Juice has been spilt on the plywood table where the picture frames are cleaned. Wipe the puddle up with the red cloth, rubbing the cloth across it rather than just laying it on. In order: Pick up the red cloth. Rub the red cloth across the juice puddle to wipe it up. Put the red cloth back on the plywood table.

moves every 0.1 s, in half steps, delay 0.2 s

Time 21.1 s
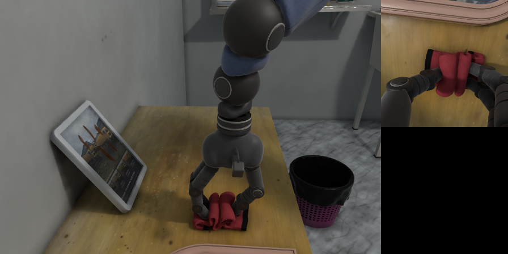C526 R518608373498600500400498505039t500488677i515549678m485549678e605468415

Rt500506500
Rt500503499
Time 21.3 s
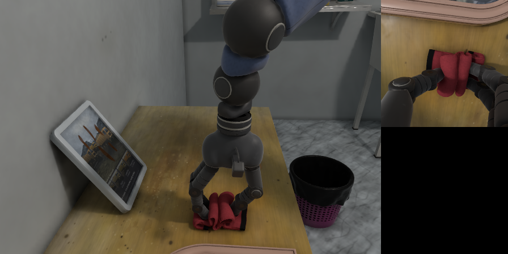C526 R518608373498600500400498505036t500491677i515549678m485549678e605468415

Rt500508496i500492500m500492500
Rt500516491i500484498m500484498
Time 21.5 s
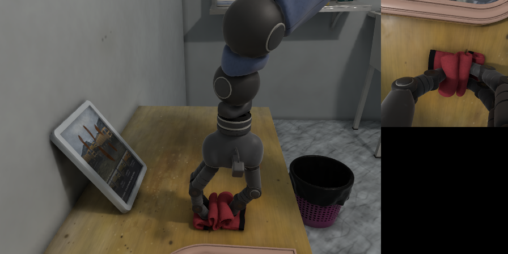C526 R518608373498600500400498505033t500493677i515549678m485549678e605468415

Rt500521488i500478497m500478497
R506494500t500517490i500481497m500481497
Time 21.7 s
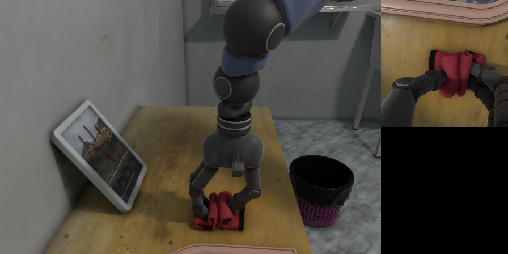C526 R517608373498600500400498505023t500500673i515545678m485545678e605468415

R506470500t500514493i500483498m500483498
R508444506t500514493
